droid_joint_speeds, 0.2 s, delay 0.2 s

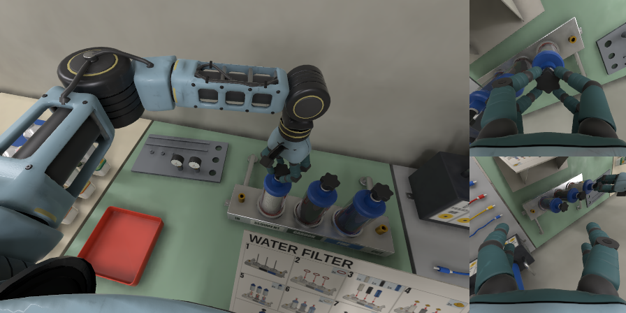R joints 36 107 -21 95 -47 96 115, 375 -437 1254, 12 47 -88, 34 81 48, 112, tips 19 -66 131, 19 66 131, -19 66 131, -19 -66 131. L joints 91 13 -94 92 91 -86 -41, 435 -23 1063, 0 0 -100, 50 87 0, 17, tips 19 17 130, 19 -16 130, -19 -16 130, -19 16 130. Torso joints 811. Base. Head 14 53. Camera 127 15 1502, 58 15 -80, 25 -97 0

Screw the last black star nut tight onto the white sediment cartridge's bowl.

[0.04, 0.02, -0.08, 0.03, 0.00, -0.04, -0.02, 0.00, 0.000, 0.000, 0.000, 0.000, 0.000, 0.000, 0.000, 0.000, 0.000, 0.000, 0.000, 0.000, -0.04, 0.00, 0.00, -0.01, -0.03, 0.01, -2.03, 0.98, 0.000, 0.000, 0.000, 0.000, 0.000, 0.000, 0.000, 0.000, 0.000, 0.000, 0.000, 0.000, 0.014, 0.000, 0.000, 0.00, 0.00, 0.00]
